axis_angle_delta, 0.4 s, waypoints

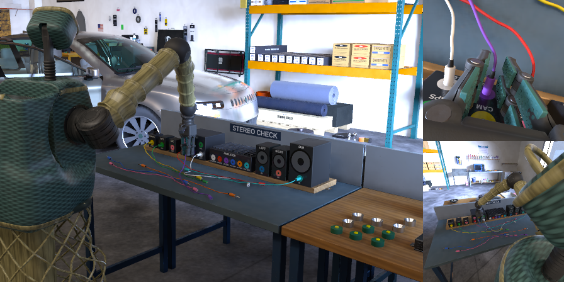R 846 -93 67, -1 0 -100, 19 98 0, 21. Camera -1292 -1556 711, 83 51 -22, 53 -85 1

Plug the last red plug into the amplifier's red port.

position: -0.3 -0.2 0.3; rotation: -0.54 -0.82 -0.18 0.1; gripper: 3.0
